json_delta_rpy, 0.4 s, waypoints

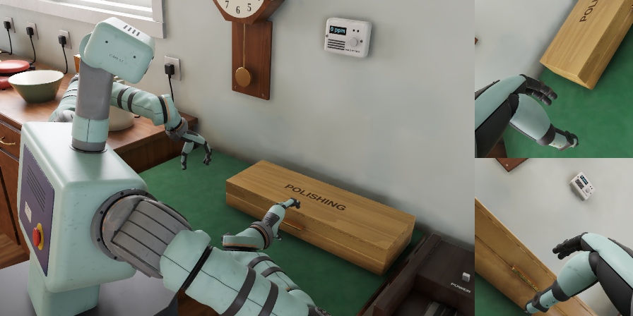R 524 -83 82, 76 20 -62, 60 15 78, 80, tips 12 -7 104, 18 86 105, 3 85 105. L 443 237 132, -5 0 -100, -100 3 5, 60, tips 12 -3 105, 18 -75 105, 3 -75 105. Base. Camera -118 -790 733, 51 74 -45, 82 -57 0

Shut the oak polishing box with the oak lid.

{"right": {"position": {"x": -41.7, "y": -49.8, "z": 69.0}, "rotation": {"roll": -6.6, "pitch": 22.0, "yaw": -6.1}, "thumb": {"thumb_x": 0.1, "thumb_y": 0.1, "thumb_z": 0.0}, "index": {"index_x": -0.1, "index_y": -0.1, "index_z": 0.0}, "middle": {"middle_x": 0.0, "middle_y": 0.2, "middle_z": 0.0}}, "left": {"position": {"x": 0.2, "y": 0.5, "z": 6.8}, "grip": 0.75, "thumb": {"thumb_x": 0.0, "thumb_y": 0.2, "thumb_z": 0.0}, "index": {"index_x": 0.0, "index_y": -0.2, "index_z": 0.0}, "middle": {"middle_x": 0.1, "middle_y": 0.5, "middle_z": 0.0}}, "base": {"forward": 0.0, "left": -0.1, "turn_left": 0.0}}
